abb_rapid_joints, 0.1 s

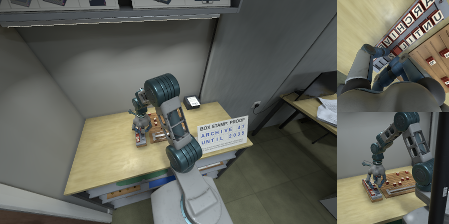R joints -10 -12 25 115 -7 38 115, 549 196 57, 0 11 -99, 2 -99 -11, 30, tips 0 -24 156, -23 0 97, 0 24 158, 15 0 128. Torso joints 578. Base. Camera 18 143 752, 68 -17 -71, -24 -97 0
MoveAbsJ [-9.7,-12.3,24.7,115.2,-7.0,37.6,115.4], vmax, fine, tool0;
g_MoveTo 29.7;
Set_thumb [0.0,-24.4,156.4];
Set_index [-22.8,0.0,96.8];
Set_middle [0.0,24.3,158.0];
Set_ring [14.9,0.0,128.5];
Set_torso [577.9];
Set_base [0.0,0.0,0.0];

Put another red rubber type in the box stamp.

MoveAbsJ [-9.7,-12.3,24.8,115.1,-7.1,37.5,115.4], vmax, fine, tool0;
g_MoveTo 20.1;
Set_thumb [0.0,-15.2,159.0];
Set_index [-23.5,0.0,98.4];
Set_middle [0.0,23.1,157.9];
Set_ring [18.1,0.0,125.5];
Set_base [-0.1,0.0,0.0];
